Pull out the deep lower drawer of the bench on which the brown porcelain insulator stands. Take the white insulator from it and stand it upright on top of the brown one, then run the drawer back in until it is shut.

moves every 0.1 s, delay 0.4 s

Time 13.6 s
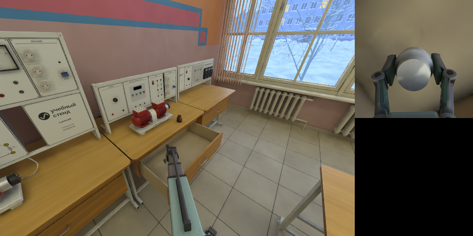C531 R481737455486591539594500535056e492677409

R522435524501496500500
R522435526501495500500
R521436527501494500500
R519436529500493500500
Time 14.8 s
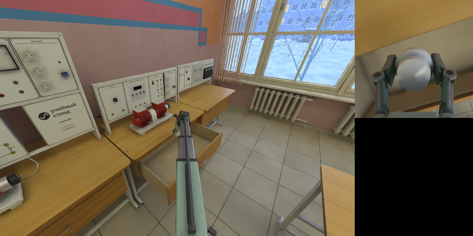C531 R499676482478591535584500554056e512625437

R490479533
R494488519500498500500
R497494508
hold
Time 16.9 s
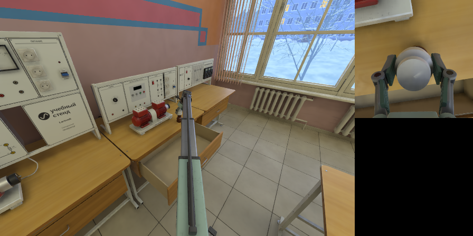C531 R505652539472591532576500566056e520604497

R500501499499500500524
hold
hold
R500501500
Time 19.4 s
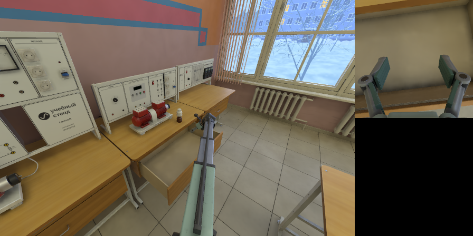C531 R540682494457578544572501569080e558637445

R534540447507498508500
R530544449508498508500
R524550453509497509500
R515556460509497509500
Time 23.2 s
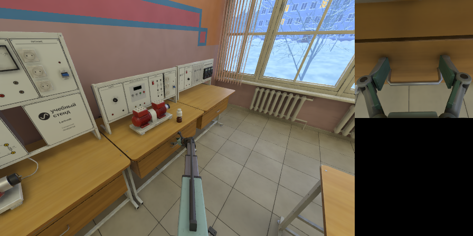C531 R492729514433547558565501576081e528695458

R540488466
R539486465
R533485470
R525487477
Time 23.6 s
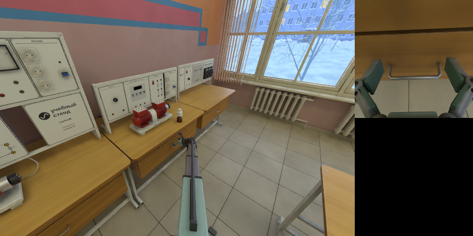C531 R496724510434547558566500575095e531689454

R516491487
hold
hold
hold
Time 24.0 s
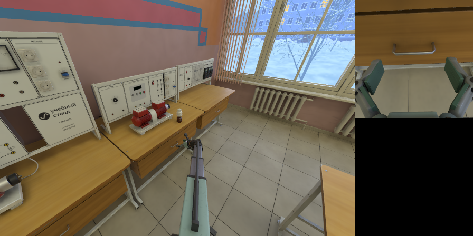C531 R508725500434547558566500575095e540691445

hold
hold
hold
hold
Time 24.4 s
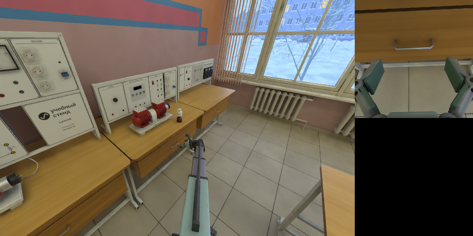C531 R510723498434547558566500575095e543689442

hold
hold
hold
hold
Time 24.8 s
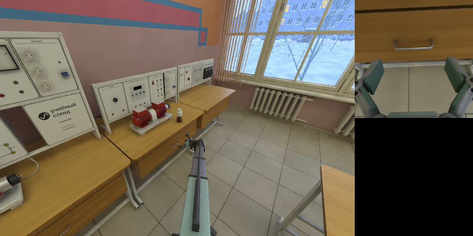C531 R511723498434547558566500575095e543689442

hold
hold
hold
hold
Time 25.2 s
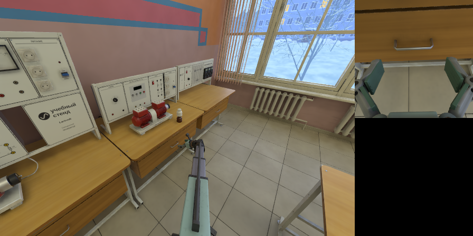C531 R511723498434547558566500575095e543689442

done
